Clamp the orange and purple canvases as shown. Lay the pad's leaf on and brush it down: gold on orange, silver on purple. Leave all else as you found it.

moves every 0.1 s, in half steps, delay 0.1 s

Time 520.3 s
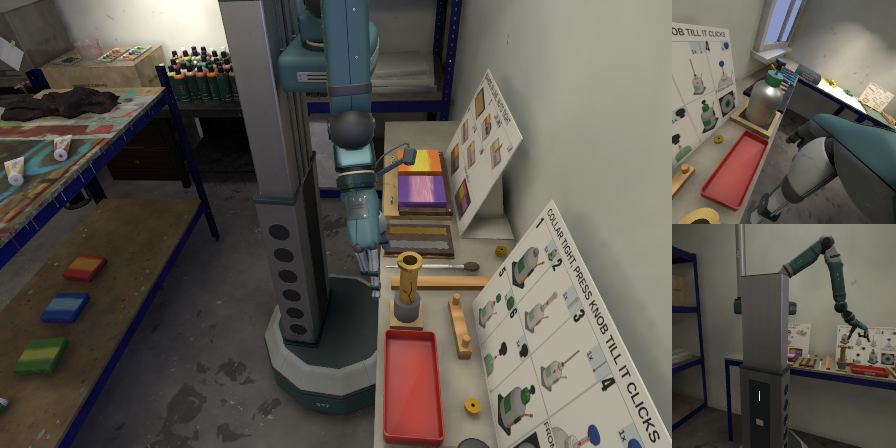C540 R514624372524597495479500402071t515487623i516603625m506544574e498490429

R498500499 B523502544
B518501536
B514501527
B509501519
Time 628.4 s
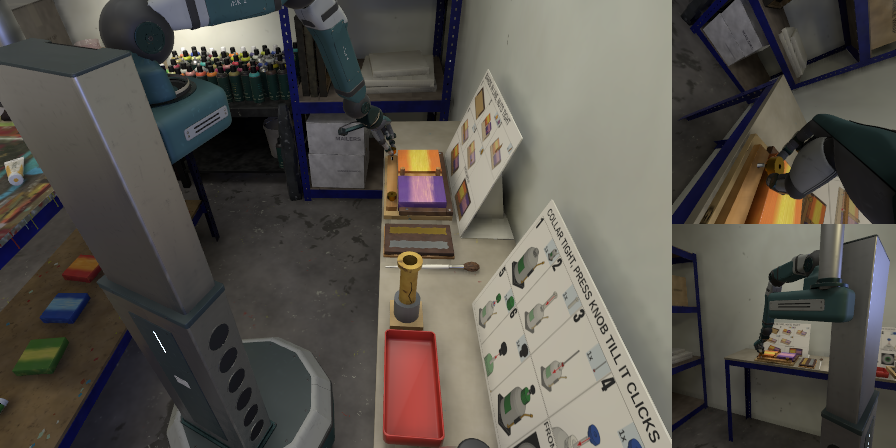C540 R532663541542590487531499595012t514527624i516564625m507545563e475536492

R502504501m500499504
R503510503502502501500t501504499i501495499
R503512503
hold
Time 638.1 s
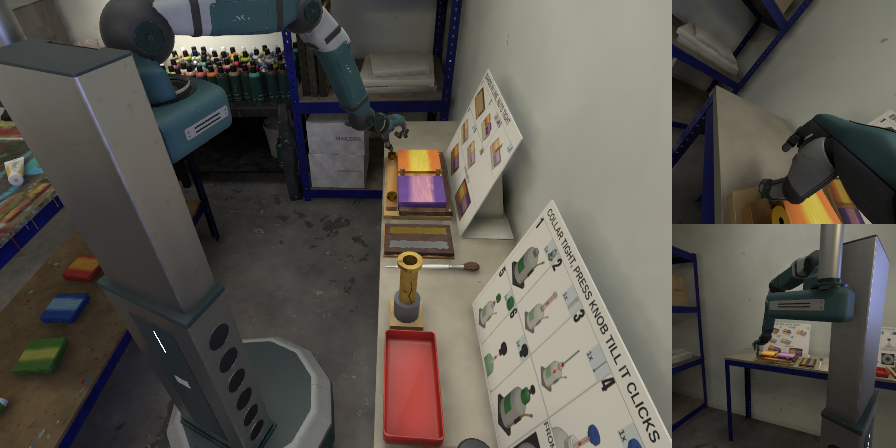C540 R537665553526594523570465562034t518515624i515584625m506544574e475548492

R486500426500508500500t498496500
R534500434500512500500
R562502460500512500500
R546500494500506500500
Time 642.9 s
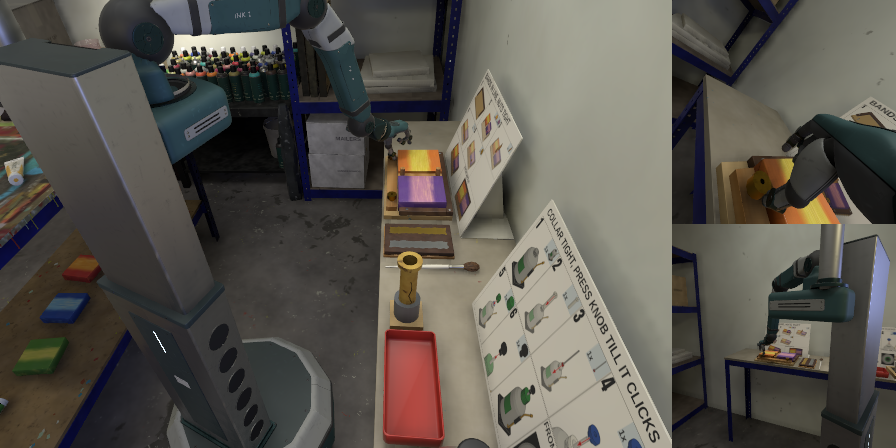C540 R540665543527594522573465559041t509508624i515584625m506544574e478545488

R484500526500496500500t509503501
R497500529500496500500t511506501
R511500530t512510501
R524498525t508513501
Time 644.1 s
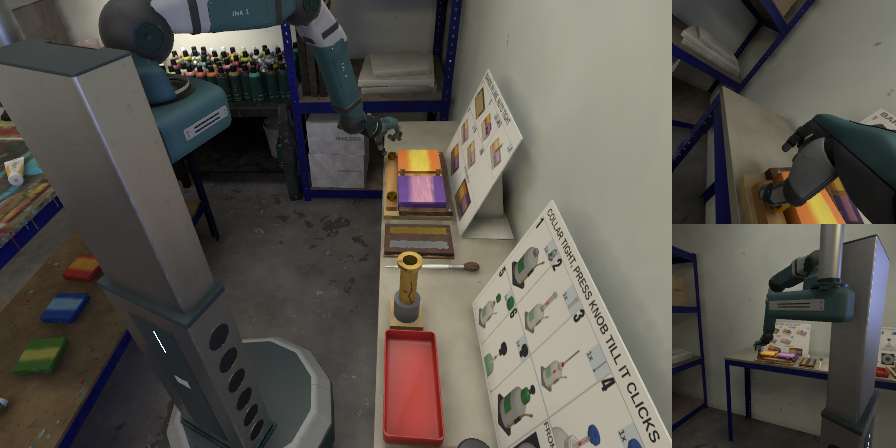C540 R533665546526594523571465562038t516511624i515584625m506544574e476545492

R560502459500512500500
R547500497
R513500521500498500500
R488498524
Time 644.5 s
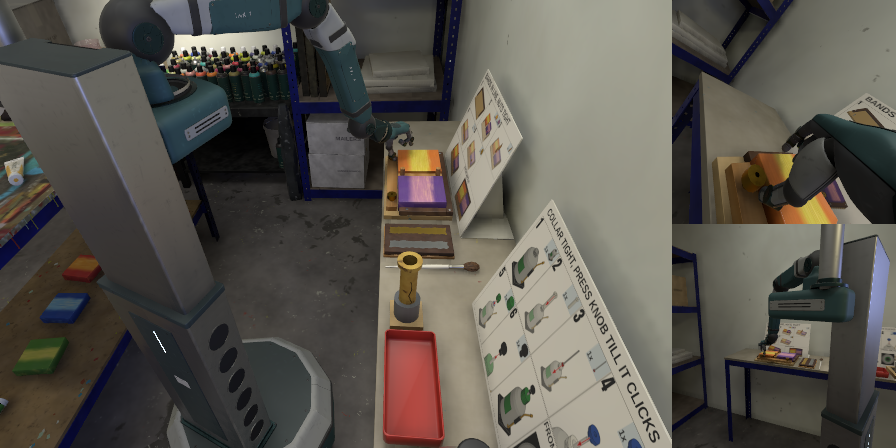C540 R541665541527594522574465557039t515509624i515584625m506544574e479545488

R477498518500496500500
R479500519500496500500t506501501
R484500526500496500500t509503501
R498500530500496500500t511506501
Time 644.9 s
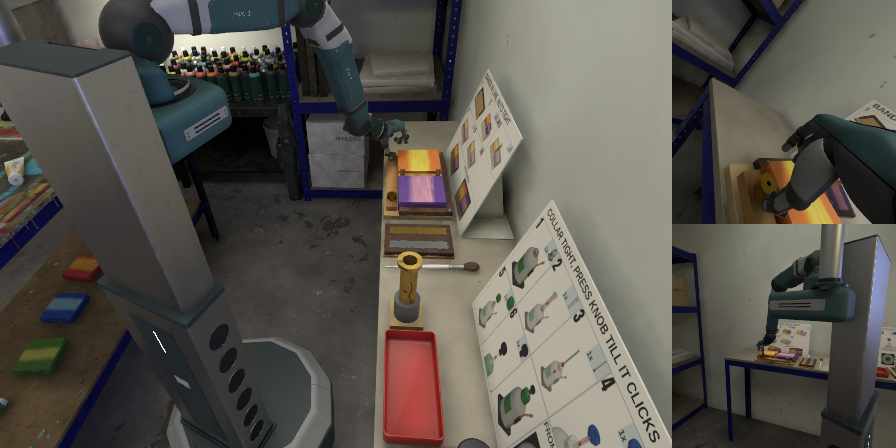C540 R537665544527594522572466560045t508503624i515584625m506544574e478545490

R511500530t512509501
R524498525t509513501
R527498517t503514500
R521498522t499511500
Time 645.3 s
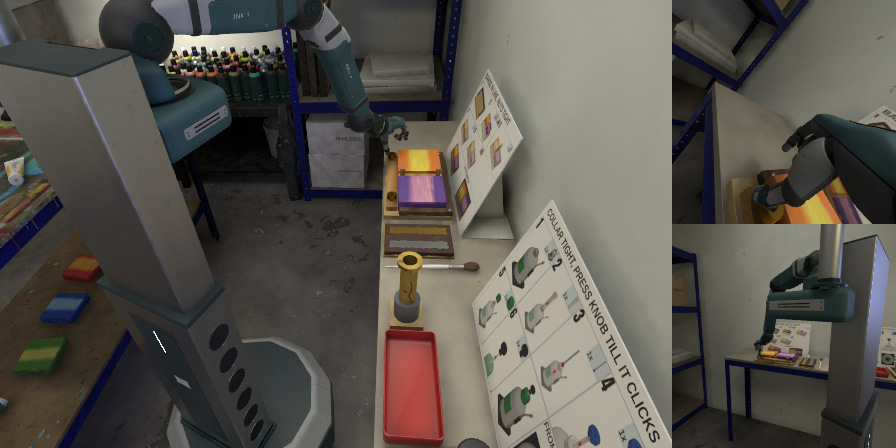C540 R539665550526594522571466561041t523507625i515584625m506544574e476547491

R504500529501498498500t495506500
R470500514501494498500t494498500
R442502485t495495500
R453500448500502500500
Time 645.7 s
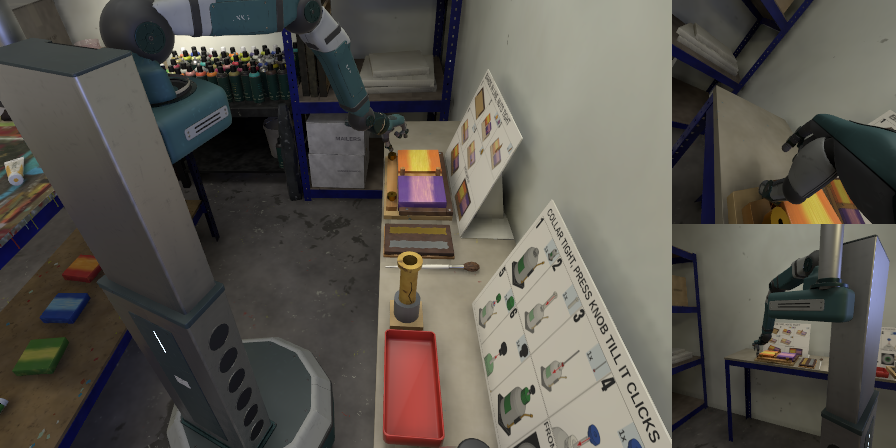C540 R537665553526594523570465563035t517514624i515584625m506544574e475548492

R485500425500508500500t498497500
R534500434500512500500
R561502457500512500500
R548500496
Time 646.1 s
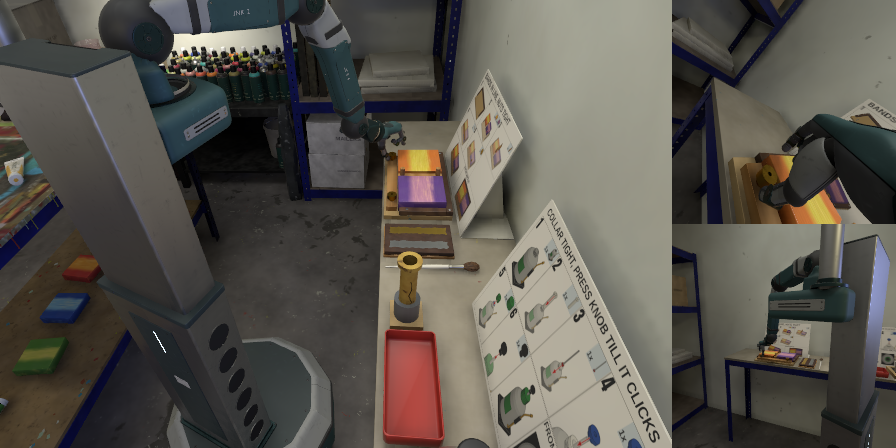C540 R537665540528594522573465558039t515510624i515584625m506544574e478544489

R513498521500498500500
R488498524
R477498518500496500500t502500500
R478500521500496500500t506501500
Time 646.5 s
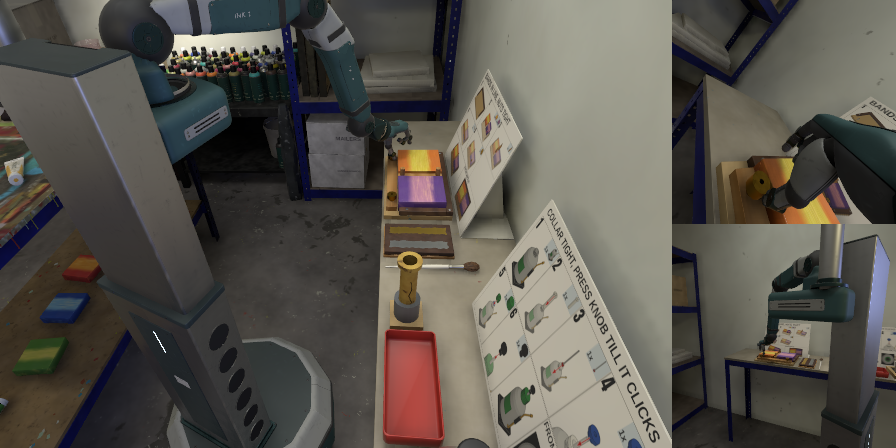C540 R540665543527594522573465559040t509508624i515584625m506544574e478545488

R485498527500496500500t509502501
R497500529500496500500t512505501
R510498529t513509501
R522498524t509513501
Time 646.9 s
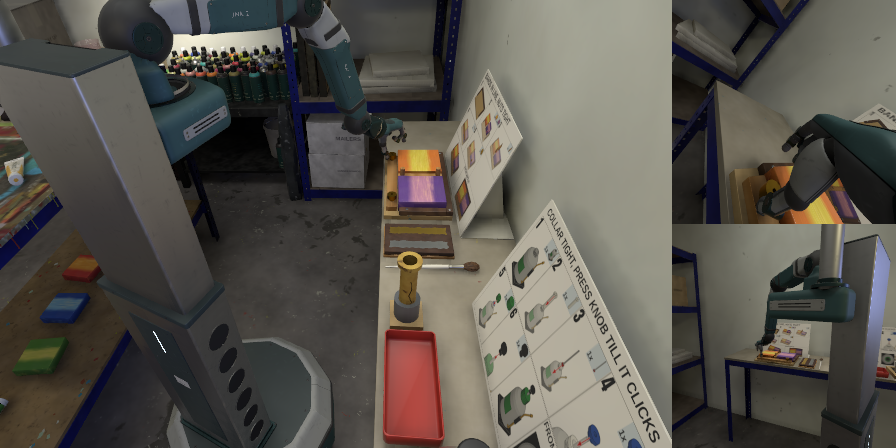C540 R537665547526594522571466562049t516500624i515584625m506544574e477545491

R529498519503502500500t503514501
R522500524503500500500t500511500
R505500528501496498500t496506500
R470500514500494500500t494498500
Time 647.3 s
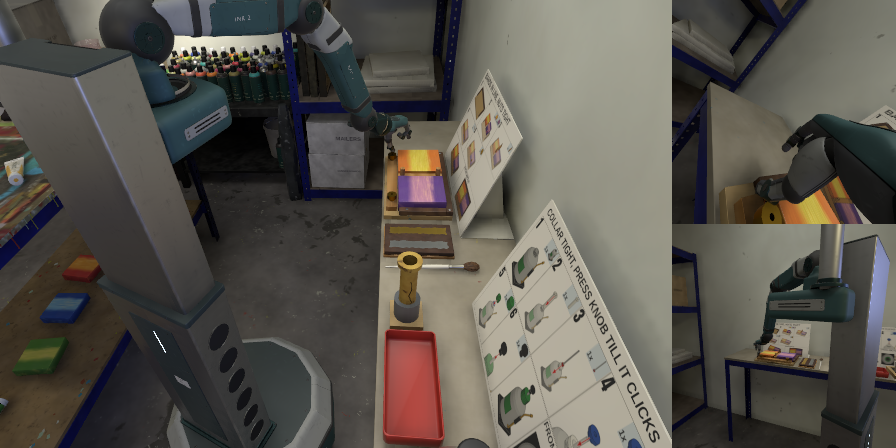C540 R541665552526594523571465561035t522514625i515584625m506544574e476549491

R442500485500496500500t494495500
R453498448500502500500
R485500425500508500500
R532502433500512500500
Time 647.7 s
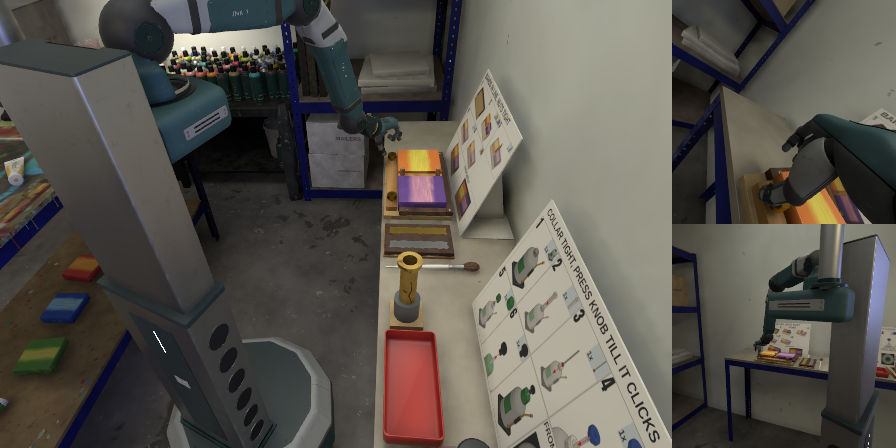C540 R533665547526594523571465562038t516510625i515584625m506544574e475545492

R563502456500512500500
R551500480500508500500
hold
hold
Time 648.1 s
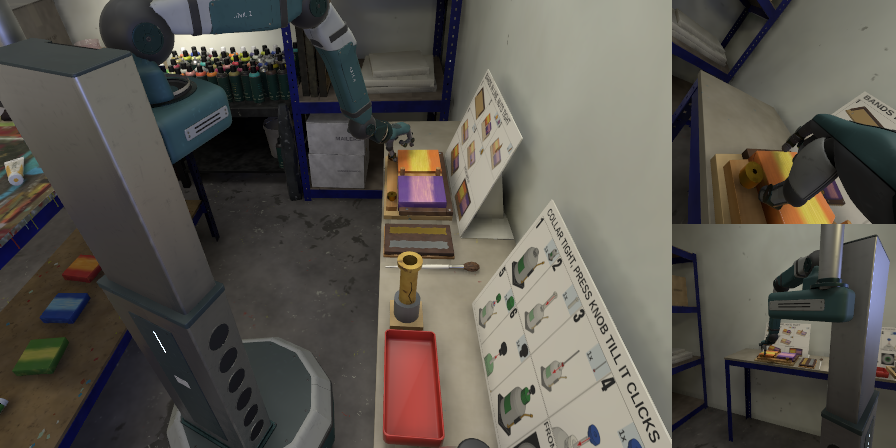C540 R542665539528594521575465556039t516510624i515584625m506544574e480545487

hold
R499500517500498500500
R493500536500494500500
R486500533500494500500
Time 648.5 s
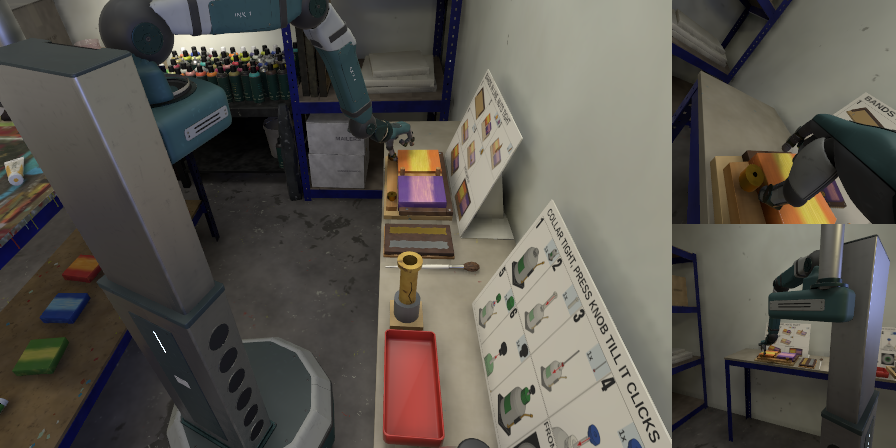C540 R541665541527594522574465557039t515510624i515584625m506544574e479545487

R481498520500496500500
R483500517500496500500t508502501
R488500521t512502501
R497500526502498501500t515505501
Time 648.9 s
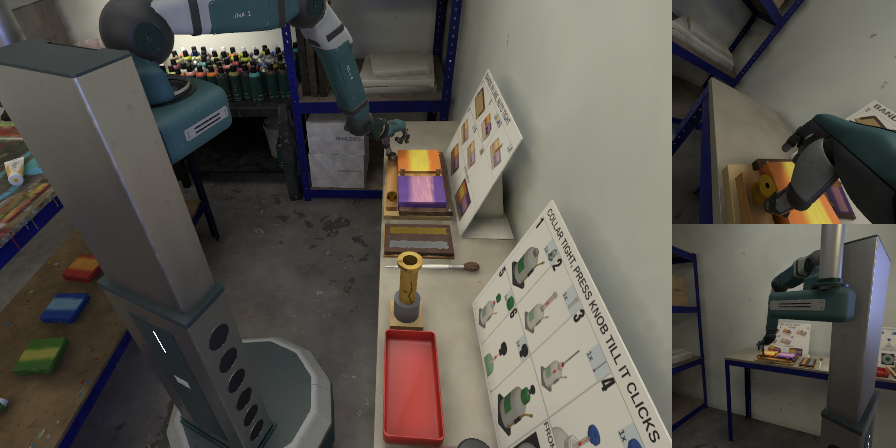C540 R538665545527594522572466560045t505504623i515584625m506544574e478545490

R507500526t517510501
R519500524t516514501
R527500517t508517500
R522500524501500498500t502513500
